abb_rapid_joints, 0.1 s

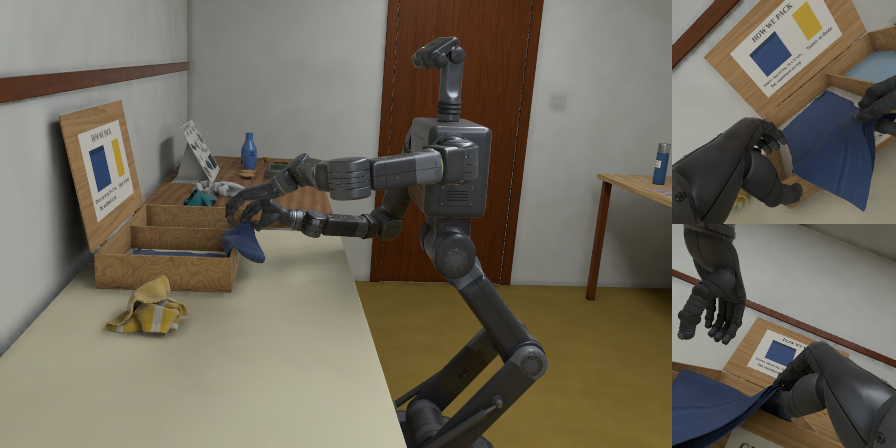R joints 15 20 -33 99 -82 -19 111, 563 -76 960, 86 35 -38, 41 -1 91, 0, tips 14 33 125, 21 47 125, 3 48 126, -13 47 122, -28 49 109. L joints 86 32 -95 106 31 -70 83, 556 64 989, 28 -4 -96, -95 8 -29, 62, tips 15 -9 124, 21 -85 125, 4 -85 125, -12 -86 122, -28 -88 109. Torso joints 325. Base. Camera 448 1896 1447, -8 -97 -24, -100 7 5
T_ROB_R: MoveAbsJ [14.7,19.7,-33.3,99.3,-82.0,-18.8,111.4], vmax, fine, tool0;
T_ROB_R: g_MoveTo 0.0;
T_ROB_R: Set_thumb [13.6,32.8,124.6];
T_ROB_R: Set_index [21.5,47.0,124.6];
T_ROB_R: Set_middle [3.2,47.8,125.8];
T_ROB_R: Set_ring [-12.7,46.6,121.8];
T_ROB_R: Set_little [-27.6,48.5,109.3];
T_ROB_L: MoveAbsJ [86.4,32.0,-94.8,106.3,30.8,-69.8,83.0], vmax, fine, tool0;
T_ROB_L: g_MoveTo 61.6;
T_ROB_L: Set_thumb [15.1,-8.6,124.2];
T_ROB_L: Set_index [21.3,-85.3,125.1];
T_ROB_L: Set_middle [3.7,-85.1,125.2];
T_ROB_L: Set_ring [-12.3,-85.7,121.6];
T_ROB_L: Set_little [-27.6,-87.5,109.4];
Set_torso [324.9];
Set_base [0.0,0.0,0.0];

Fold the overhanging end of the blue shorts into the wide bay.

T_ROB_R: MoveAbsJ [16.1,20.6,-34.1,97.9,-83.7,-17.2,111.2], vmax, fine, tool0;
T_ROB_R: g_MoveTo 0.2;
T_ROB_R: Set_thumb [21.1,76.1,101.3];
T_ROB_R: Set_index [17.6,24.6,112.2];
T_ROB_R: Set_middle [5.1,35.2,118.6];
T_ROB_R: Set_ring [-12.6,47.3,121.8];
T_ROB_R: Set_little [-27.5,49.2,109.3];
T_ROB_L: MoveAbsJ [88.6,27.9,-94.6,98.1,41.4,-69.8,78.2], vmax, fine, tool0;
T_ROB_L: g_MoveTo 61.8;
T_ROB_L: Set_thumb [15.3,-8.8,124.1];
T_ROB_L: Set_middle [3.7,-84.9,125.2];
T_ROB_L: Set_ring [-12.3,-85.5,121.6];
Set_base [0.1,0.0,0.0];
